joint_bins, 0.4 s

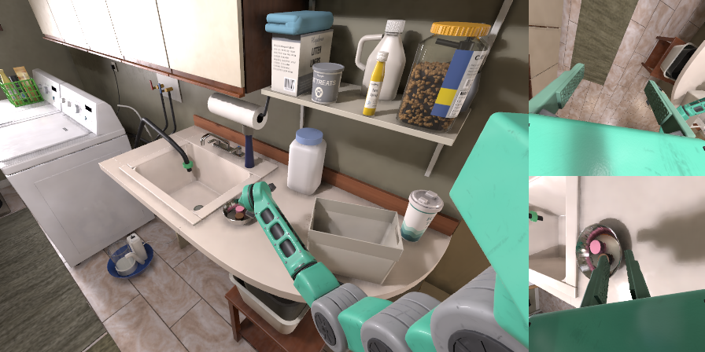R joints 51 23 5 72 144 77 35, 396 -803 77, 20 -58 -79, -93 15 -34, 26. L joints -24 87 22 8 120 151 -58, 607 -42 479, 3 -6 -100, -35 -94 4, 104. Torso joints 596. Base. Head -79 36. Camera 217 -86 766, 15 -80 -58, -98 -19 0

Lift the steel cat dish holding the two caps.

131 157 110 82 139 86 149 63 128 128 128 128 128 128 128 255 128 128 128 128 128 128
